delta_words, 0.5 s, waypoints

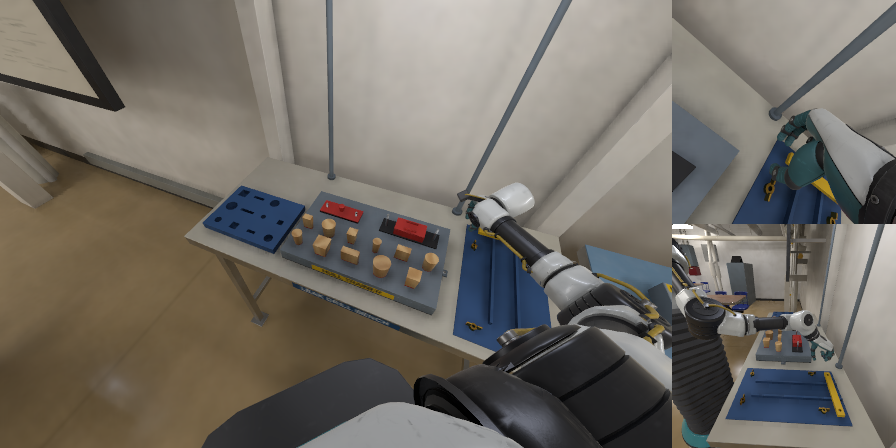R 443 621 551, 1 100 0, 29 0 96, 36, tips 15 21 124, 24 72 125, 6 72 125, -10 40 66, -22 39 60. Base. Head -23 49. Camera 672, 0 75 66, 100 0 0

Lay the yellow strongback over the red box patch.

R right 8 down 2 near 2 cw 1 open 1t500500500i500499501m500500501r500499500l501500500 B481453440 E501500
